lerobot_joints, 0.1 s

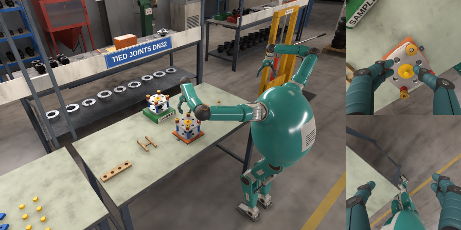R joints 31 122 -3 111 122 -88 156, 366 -412 221, 0 0 -100, -66 -75 1, 121, tips 0 -70 145, 12 68 146, -12 68 147. L joints 87 91 -52 96 -79 100 -102, 475 408 178, 1 0 -100, -66 -76 0, 40, tips 0 29 145, 12 -28 146, -12 -28 147. Torso joints 439. Base. Camera -565 1326 1111, 65 -50 -57, -63 -77 -5
{"right_j1.pos": 30.8, "right_j2.pos": 122.1, "right_j3.pos": -2.9, "right_j4.pos": 110.9, "right_j5.pos": 122.2, "right_j6.pos": -88.0, "right_j7.pos": 156.3, "right_grip.pos": 96, "right_thumb_x.pos": 0.0, "right_thumb_y.pos": -69.8, "right_thumb_z.pos": 145.1, "right_index_x.pos": 11.5, "right_index_y.pos": 68.5, "right_index_z.pos": 146.4, "right_middle_x.pos": -11.5, "right_middle_y.pos": 67.9, "right_middle_z.pos": 146.5, "left_j1.pos": 86.6, "left_j2.pos": 90.8, "left_j3.pos": -52.3, "left_j4.pos": 95.7, "left_j5.pos": -79.4, "left_j6.pos": 100.0, "left_j7.pos": -102.4, "left_grip.pos": 31, "left_thumb_x.pos": 0.0, "left_thumb_y.pos": 29.0, "left_thumb_z.pos": 145.3, "left_index_x.pos": 11.5, "left_index_y.pos": -27.6, "left_index_z.pos": 146.5, "left_middle_x.pos": -11.5, "left_middle_y.pos": -27.9, "left_middle_z.pos": 146.9, "t1.pos": 439.3, "forward.pos": 0.0, "left.pos": 0.0, "turn_left.pos": 0.0}

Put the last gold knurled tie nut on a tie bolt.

{"right_j1.pos": 30.8, "right_j2.pos": 122.1, "right_j3.pos": -2.8, "right_j4.pos": 110.9, "right_j5.pos": 122.2, "right_j6.pos": -88.0, "right_j7.pos": 156.3, "right_grip.pos": 95, "right_thumb_x.pos": 0.0, "right_thumb_y.pos": -69.4, "right_thumb_z.pos": 145.2, "right_index_x.pos": 11.5, "right_index_y.pos": 67.7, "right_index_z.pos": 146.6, "right_middle_x.pos": -11.5, "right_middle_y.pos": 67.6, "right_middle_z.pos": 146.6, "left_j1.pos": 88.5, "left_j2.pos": 86.6, "left_j3.pos": -51.9, "left_j4.pos": 102.9, "left_j5.pos": -78.5, "left_j6.pos": 100.3, "left_j7.pos": -78.0, "left_grip.pos": 32, "left_thumb_x.pos": 0.0, "left_thumb_y.pos": 29.6, "left_thumb_z.pos": 145.3, "left_index_x.pos": 11.5, "left_index_y.pos": -27.6, "left_index_z.pos": 146.4, "left_middle_x.pos": -11.5, "left_middle_y.pos": -28.1, "left_middle_z.pos": 146.8, "t1.pos": 439.3, "forward.pos": 0.1, "left.pos": 0.0, "turn_left.pos": 0.0}
